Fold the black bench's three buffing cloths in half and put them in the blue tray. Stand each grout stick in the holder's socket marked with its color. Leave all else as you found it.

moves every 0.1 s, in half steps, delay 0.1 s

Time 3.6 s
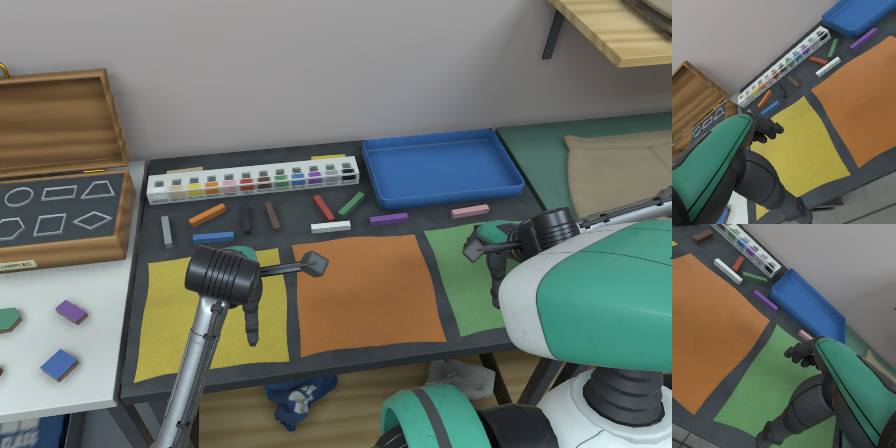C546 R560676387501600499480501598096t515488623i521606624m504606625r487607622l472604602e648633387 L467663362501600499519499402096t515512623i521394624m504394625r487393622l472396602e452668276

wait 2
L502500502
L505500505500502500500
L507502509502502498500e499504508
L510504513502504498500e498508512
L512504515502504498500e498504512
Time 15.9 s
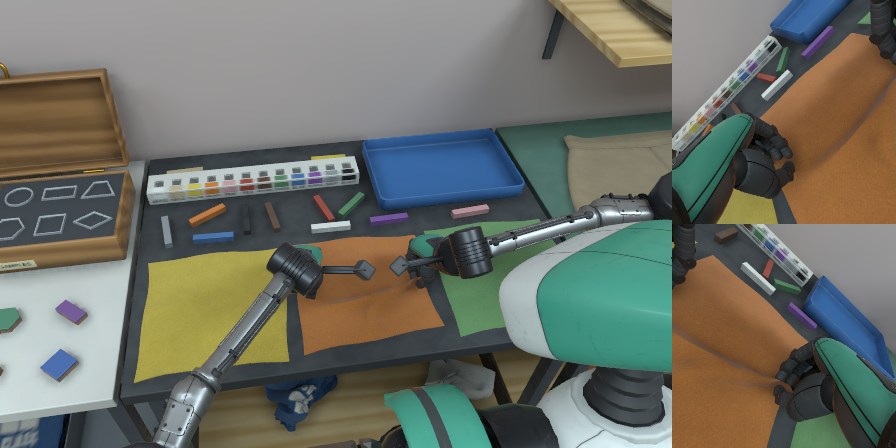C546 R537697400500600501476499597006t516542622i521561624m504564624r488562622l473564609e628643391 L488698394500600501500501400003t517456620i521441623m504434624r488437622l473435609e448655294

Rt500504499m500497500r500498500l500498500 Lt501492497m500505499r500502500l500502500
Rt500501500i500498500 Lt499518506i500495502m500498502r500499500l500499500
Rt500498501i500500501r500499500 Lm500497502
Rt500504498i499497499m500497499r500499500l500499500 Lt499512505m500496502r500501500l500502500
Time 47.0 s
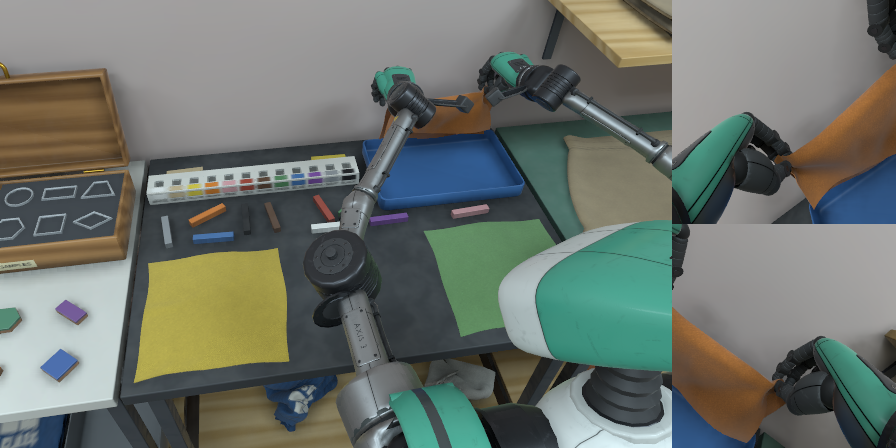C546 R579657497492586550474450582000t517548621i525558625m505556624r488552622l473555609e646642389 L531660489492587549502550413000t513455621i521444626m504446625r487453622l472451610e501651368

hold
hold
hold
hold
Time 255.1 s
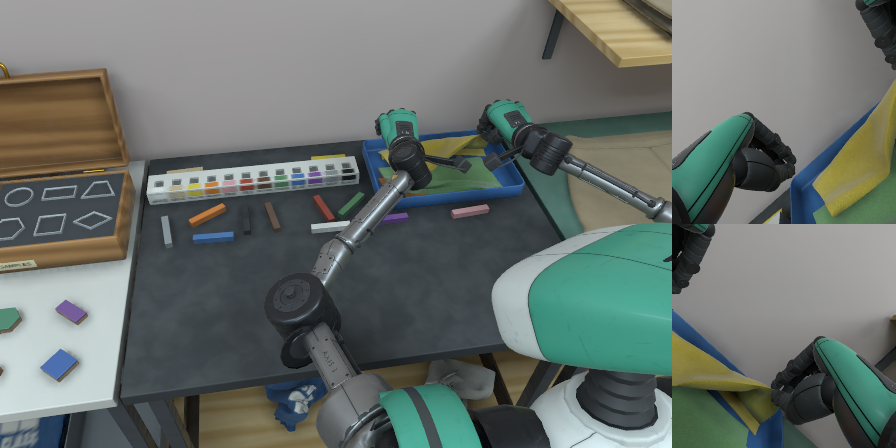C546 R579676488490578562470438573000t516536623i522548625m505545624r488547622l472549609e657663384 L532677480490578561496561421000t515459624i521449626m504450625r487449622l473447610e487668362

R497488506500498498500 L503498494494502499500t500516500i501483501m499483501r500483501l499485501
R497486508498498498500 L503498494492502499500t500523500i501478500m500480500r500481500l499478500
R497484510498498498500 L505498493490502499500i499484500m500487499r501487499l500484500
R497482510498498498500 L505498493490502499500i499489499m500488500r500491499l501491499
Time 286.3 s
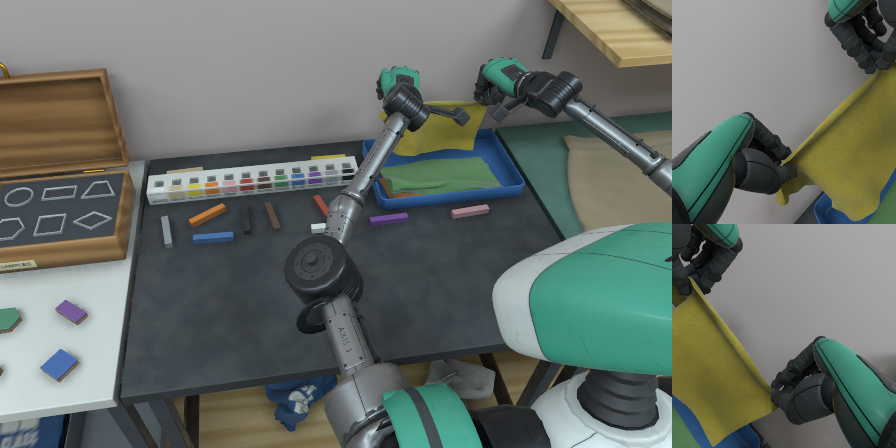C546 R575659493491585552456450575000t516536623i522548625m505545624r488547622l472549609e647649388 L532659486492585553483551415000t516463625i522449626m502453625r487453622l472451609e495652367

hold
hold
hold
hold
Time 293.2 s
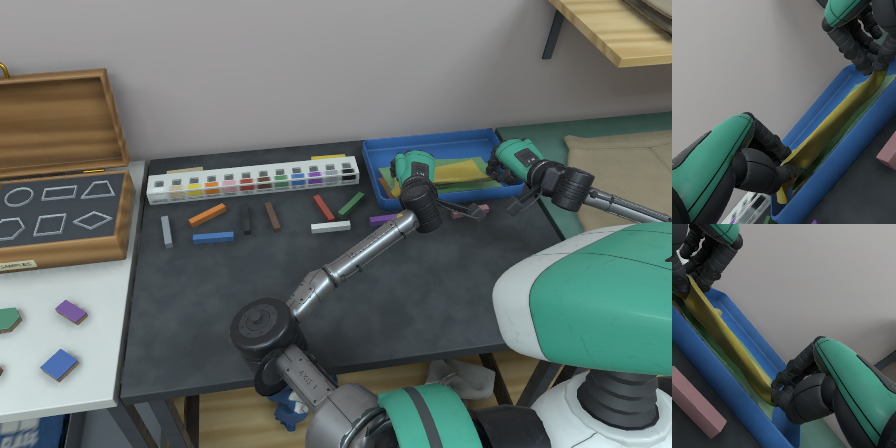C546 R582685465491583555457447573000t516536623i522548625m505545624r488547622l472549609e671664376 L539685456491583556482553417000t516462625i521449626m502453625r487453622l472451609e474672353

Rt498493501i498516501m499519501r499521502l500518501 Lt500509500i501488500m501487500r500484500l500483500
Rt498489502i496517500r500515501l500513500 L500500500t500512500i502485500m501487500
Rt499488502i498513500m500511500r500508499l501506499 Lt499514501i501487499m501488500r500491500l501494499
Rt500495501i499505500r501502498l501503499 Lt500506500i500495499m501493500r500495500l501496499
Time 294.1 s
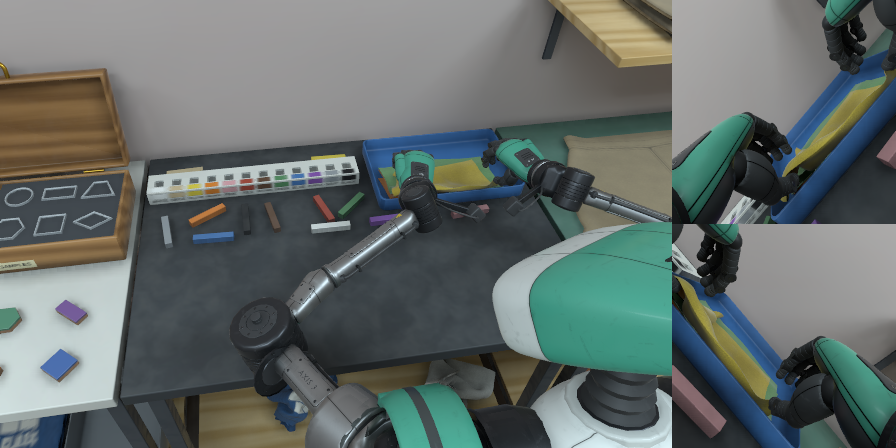C546 R582685465491583555457447573024t515527625i521567626m504567625r488567621l472569609e671664375 L539686456491583555482553417025t515473624i521433625m504433625r487433622l473432609e474672353

R500498502t500498500i500502500m500502500r500502500l500503500 L500498502t500504500i500497500m500497500r500496500l500496500
Rt500495500i500505500m500505500r500505500l500505500 Lt500505500i500496500m500495500r500495500l500495500
R500496500i500504500 L500496500
R500494500 L500494500
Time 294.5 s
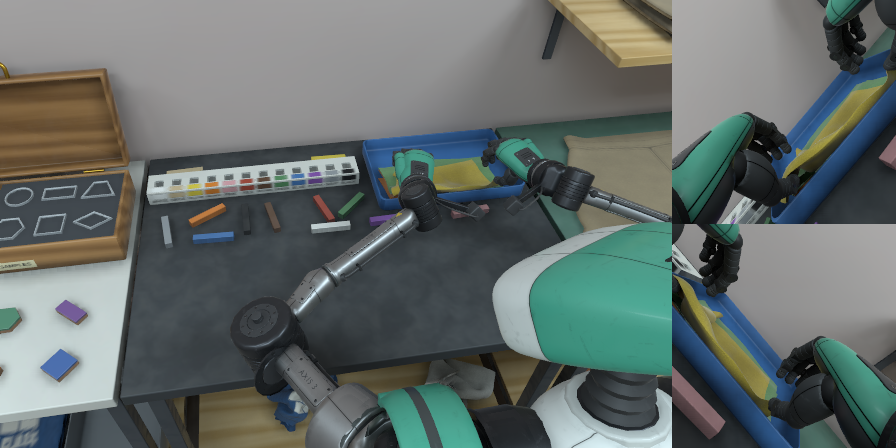C546 R582685465491583555457447573029t515525625i521569626m504569625r487569622l472571609e671663376 L539685456491583555482553417030t515476624i521431625m504431625r487430622l473428609e475672353

R500494500 L500494502
R498494502 L500494502
R498494502t500498500i500502500m500502500r500502500l500502500 L500494500t500503500i500497500m500497500r500497500l500496500
R500490500t500497500i500503500m500503500r500503500l500503500 L500490498498498500500
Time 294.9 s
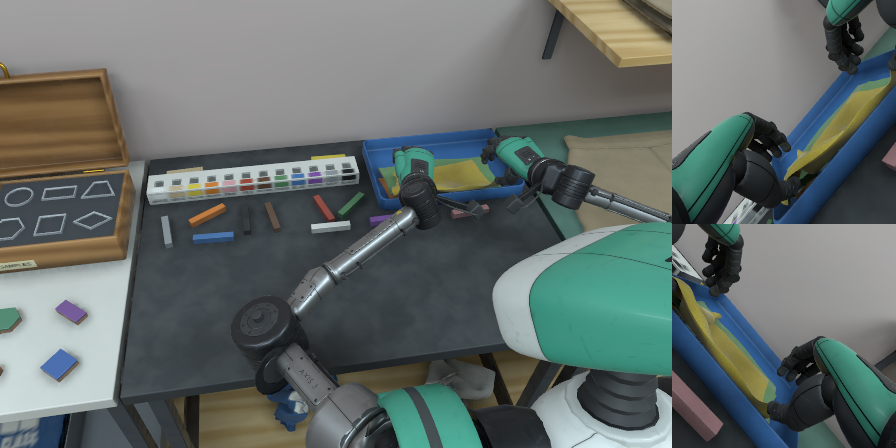C546 R582684465491583555457447573034t515522625i521571626m504572625r487572622l472573609e671663376 L539684457491583556482553417034t515478624i521429625m504428625r487428622l473427609e475671354

R502488498498500500500l500503500 L499488496
R501486496 L501486496498500498500r500499500e496486503
R501486496498500498500 L499488496496500499500
R499486496496500499500 L500486498
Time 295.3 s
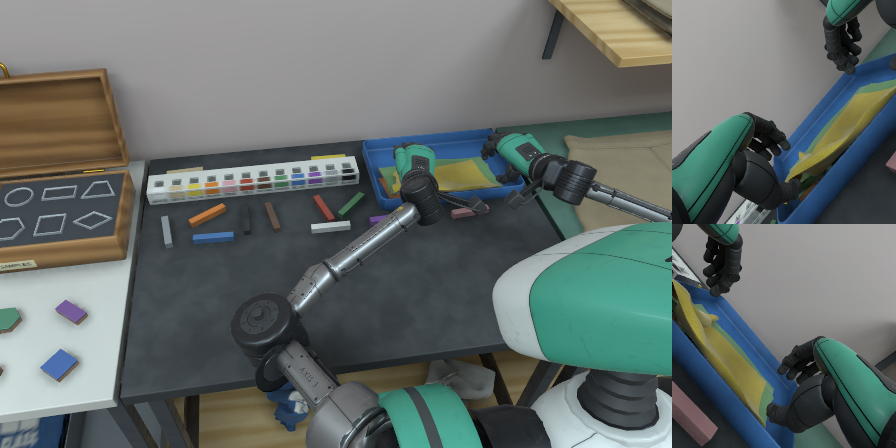C546 R582682465491583554457448573039t515519625i521574626m504574625r487575622l472577609e671662376 L539682456491583554483552417039t515480624i521426625m504425625r487426622l473423609e475670354

R501484496496500501500 L502484498496500501500
R505480495496502501500 L501484496496500499500
R511476494494502501500 L500482498496498497500
R513474494494502501500e506478497 L498480498494496497500
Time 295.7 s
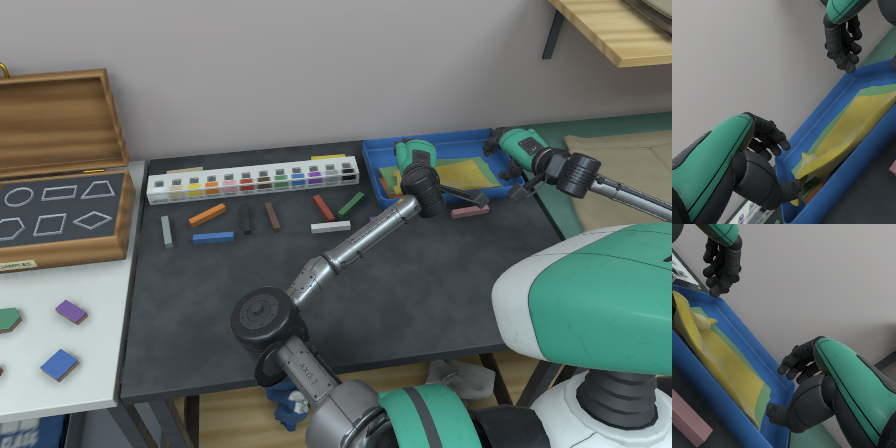C546 R582679464491585552457450575040t515519625i521574626m504575625r487575622l472577609e671661376 L539679456491585552483550415040t515480624i521426625m504425625r487425622l473423609e475667355

R515472494492504501500 L498480498492496497500
R519470493492504501500 L498480498494498497500
R520468495492504501500 L498480500494498497500
R518470496492504499500 L500482500494496497500
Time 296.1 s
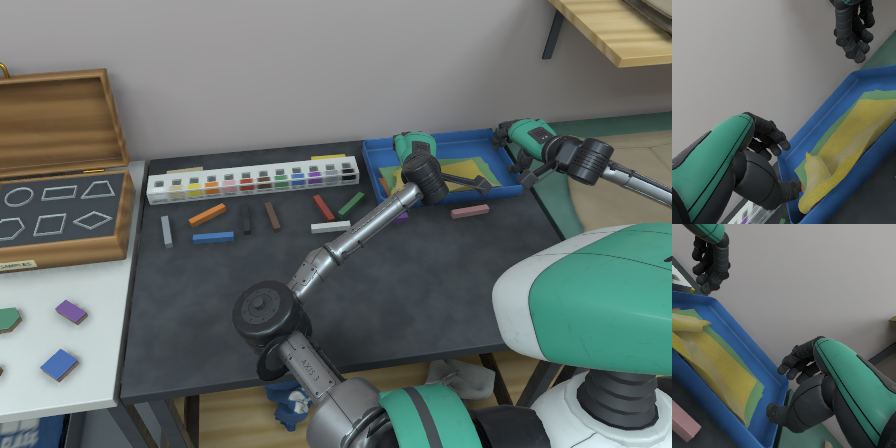C546 R586672463492588547459454579040t515519625i521574626m504575625r487575622l472577609e673656375 L538675455493588547487545412040t515480624i521426625m504425625r487425622l473423609e476664357

R517474494494504499500 L500484498494496499500
R515476494494504501500 L498486498494496499500
R512480496 L498486498
R506488497498500500500
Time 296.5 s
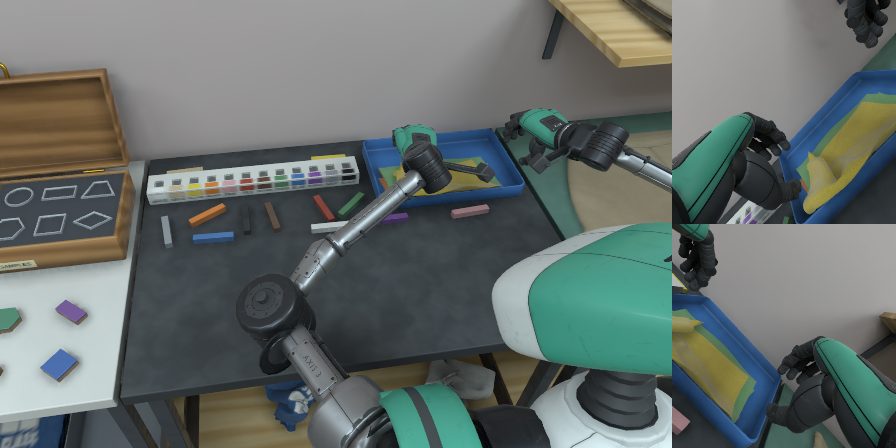C546 R590667462493590543461458582040t515519625i521574626m504575625r487575622l472577609e673654375 L538672455493590542490542410040t515480624i521426625m504425625r487425622l473423609e477663358

L500498500500500498500
hold
hold
R492502503500496502500t500504500i500496500m500498500r500497500l500497500 L490496497
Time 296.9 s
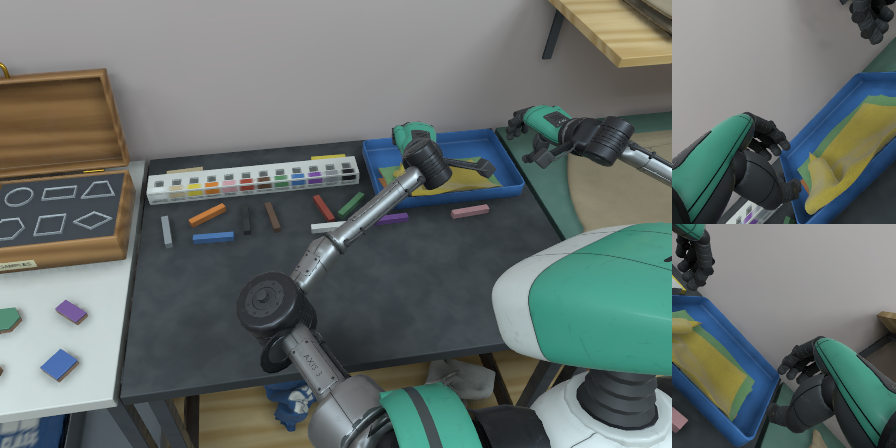C546 R590666461493591542461459582040t515519625i521574626m504575625r487575622l472577609e674653375 L538671455493591542491541409040t515480624i521426625m504425625r487425622l473423609e478662358

R482506504501490504500t500506500i500494500m500495500r500495500l500495500 L479494493498502502500
R474510505499486504500t500506500i500494500r500495500l500495500 L469492492
R472512506499484504500t500505500i500496500m500495500r500495500l500495500 L466490490498502500500
R469512508501482504500t500501500m499500500 L462490489498504500500e473490479
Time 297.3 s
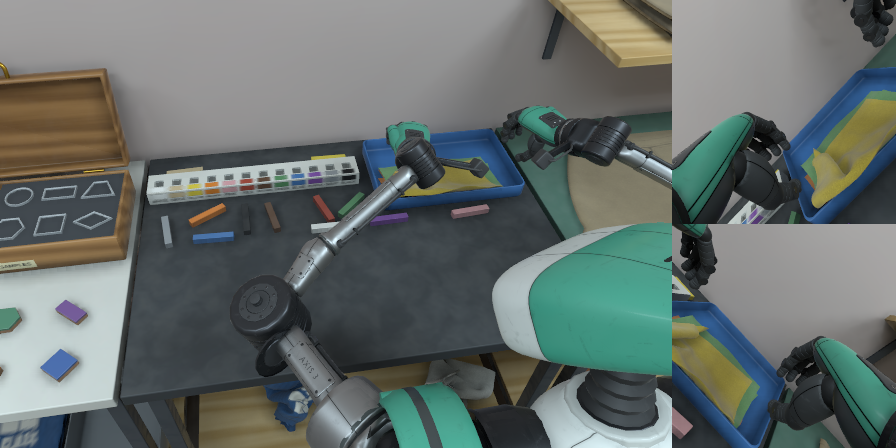C546 R586668462487591540456458579029t515525625i521568626m504570625r487570622l472572609e672655376 L533670454493591541489540409040t515480624i521426625m504425625r487425622l473423609e474662355

R467512508501482506500t501507499i500495499m500498500 L460490489498504502500
R465512509501480506500t500501500i500499500m500498500r500499500 L456488488498502502500
R465514509501480506500 L456488488498504500500
R465514509501480508500i500502500 L454488488498504500500
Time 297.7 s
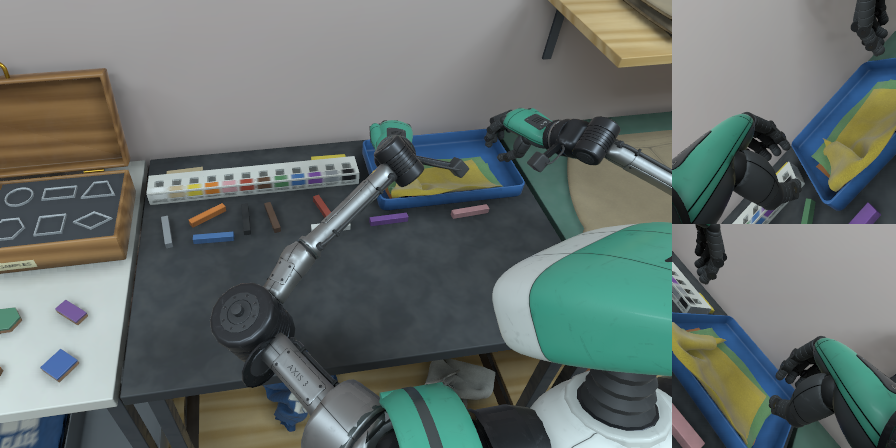C546 R578671464478590538446457572022t515529624i521565625m504567625r487567622l472569609e669657378 L524668451493591540487539409040t515480624i521426625m504425625r487425622l473423609e468661350

R465514509501480508500 L454490488496504501500
R465514509501480506500 L456490488
R465514509501480506500 L458488489498504502500
R465512507501480504500 L460488489498504502500
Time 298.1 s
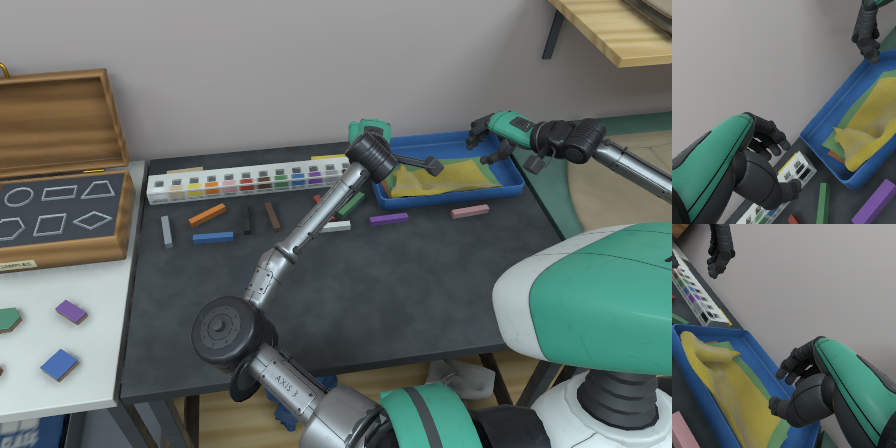C546 R571674465469589534439454564024t515528625i521566625m504567625r487567622l472569609e665658380 L516666449494592539484537409040t515480624i521426625m504425625r487425622l473423609e464660346

R467514506500482502500 L462490491
R464514505500482502500 L468492490498502500500
R462516505502480502500 L473494491496504501500
R460516505502480502500e464510515 L481496496498504502500
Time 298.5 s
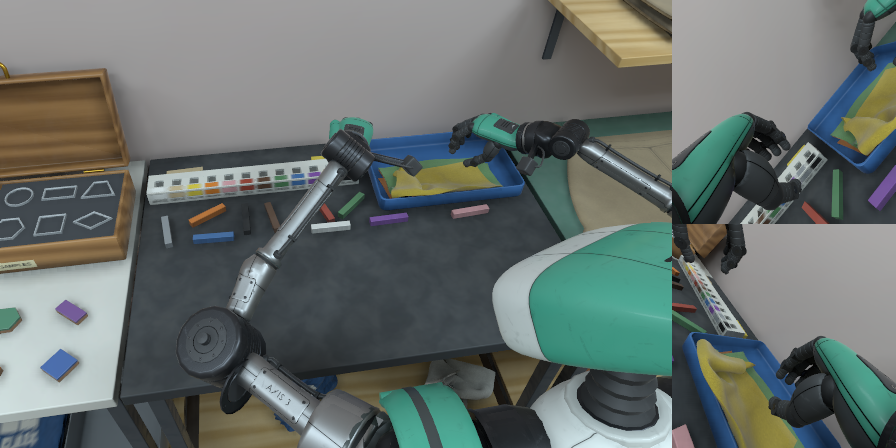C546 R562677467462588529431452555024t515527625i521566625m504567625r487567622l472569609e659661383 L508664447494592538482536409040t515480624i521426625m504425625r487425622l473423609e460660342

R460516505500482502500 L492498499
R463512507502482500500 L498498498500502500500
R464514505502482500500 L498500498
R466514504502482502500 L496500499500502502500
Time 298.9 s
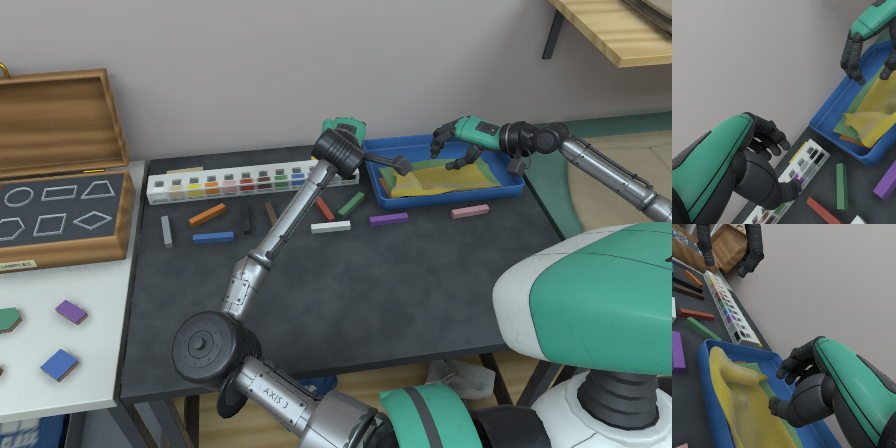C546 R554681467458587524424451543024t515527625i521566625m504567625r487567622l472569609e650664386 L505664446494593537479535409040t515480624i521426625m504425625r487425622l473423609e459659340

R468512504500484502500
R472510506500488500500 L498498500500502500500
R478508505502490500500 L498498500500502500500
R488504502502494500500
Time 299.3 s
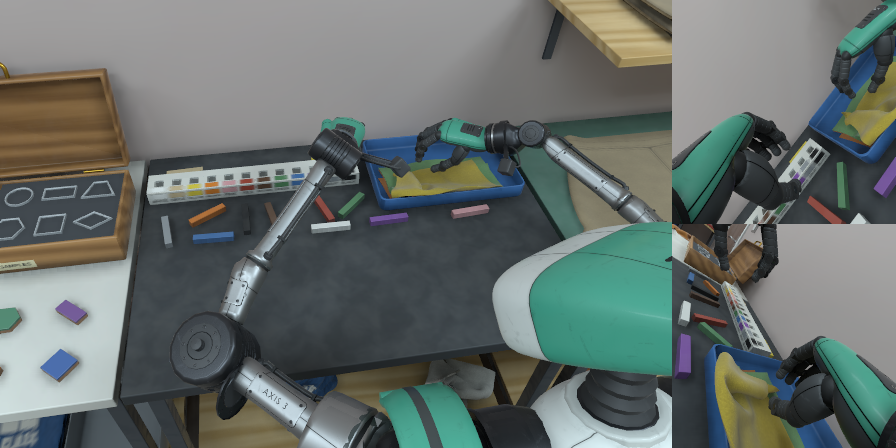C546 R546684468454587519420450534024t515527625i521566625m504567625r487567622l472569609e641667388 L504664446494593537478535409040t515480624i521426625m504425625r487425622l473423609e459659340

hold
L502498498
hold
R500500500
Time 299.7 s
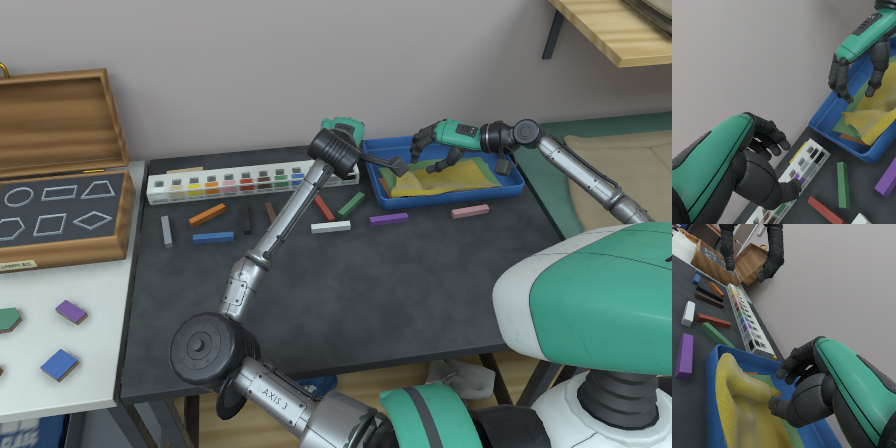C546 R545684468454587518419450531024t515527625i521566625m504567625r487567622l472569609e638667389 L504664446494593537477535409040t515480624i521426625m504425625r487425622l473423609e459659340

R498504500
R496508501
R496510503
R494512503
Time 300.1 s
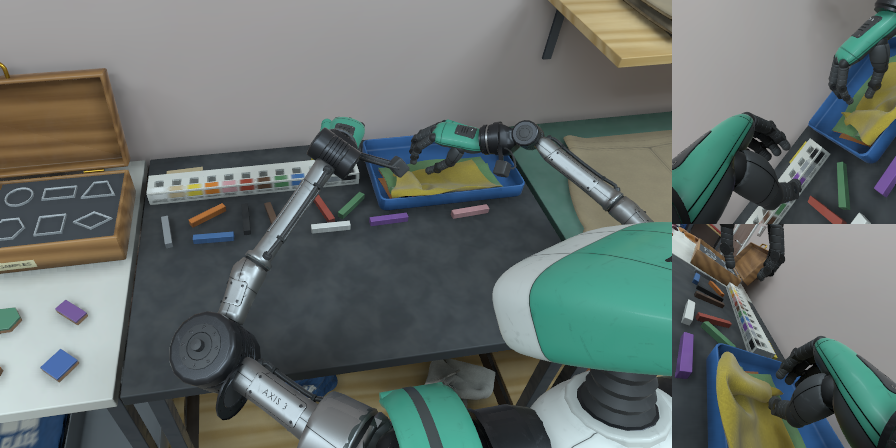C546 R544686468454587518419450531024t515527625i521566625m504567625r487567622l472569609e637668389 L504664446494593537477535409040t515480624i521426625m504425625r487425622l473423609e459659340

R494514501
R494514503
R494514503
R494514501
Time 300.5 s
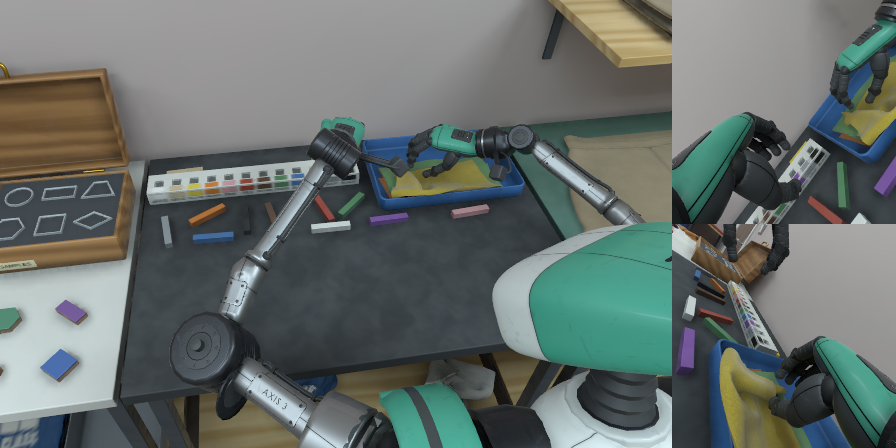C546 R543688469454587518419450531024t515527625i521566625m504567625r487567622l472569609e636669389 L504664446494593537477535409040t515480624i521426625m504425625r487425622l473423609e459659340

R494512501
R496508503
R498504502
hold
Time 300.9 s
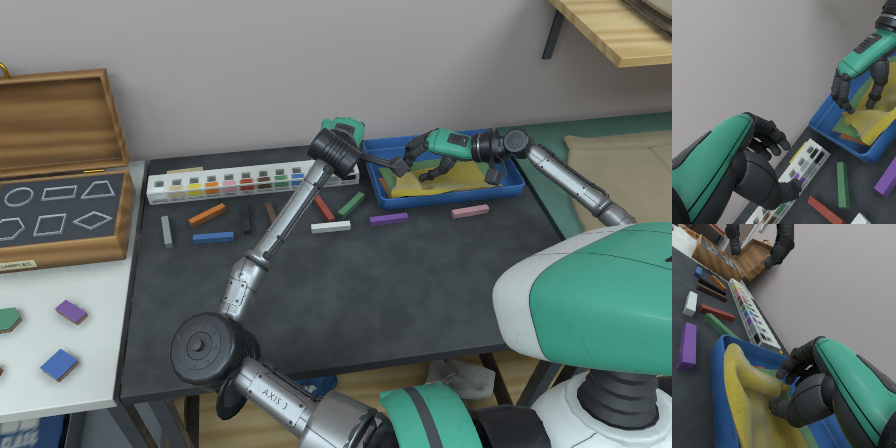C546 R542691470454587518419450531024t515527625i521566625m504567625r487567622l472569609e634670388 L504664446494593537477535409040t515480624i521426625m504425625r487425622l473423609e459659340

hold
Rt500503500i500498500m500498500r500497500l500497500
Rt500506500i500496500m500495500r500495500l500495500
Ri500496500r500495500l500494500
Rt500505500i500495500m500495500r500495500l501494500
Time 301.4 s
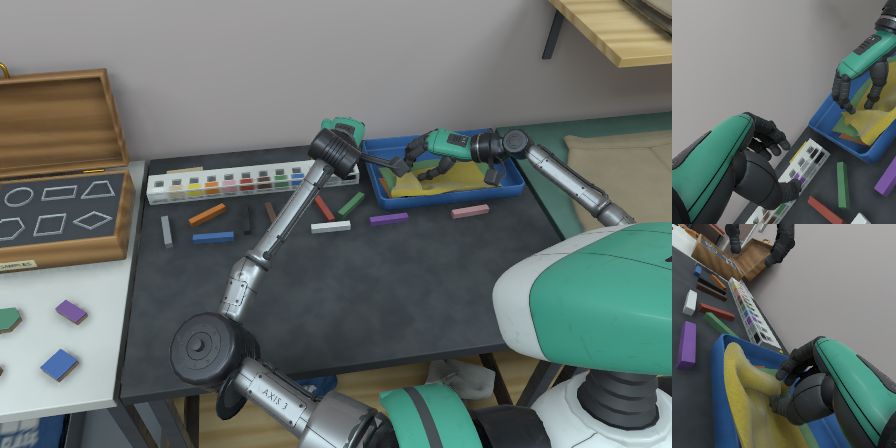C546 R542691470454587518419450531015t515532625i521563625m504563625r487563622l472564609e634670388 L504664446494593537477535409040t515480624i521426625m504425625r487425622l473423609e459659340

Rt500505500i500495500m500495500r500495500l501494500
Rt500505500i500495500m500495500r500495500l500494500
Rt500505500i500495500m500495500r500495500l500495500
Rt500505500i500495500m500495500r500495500l500495500
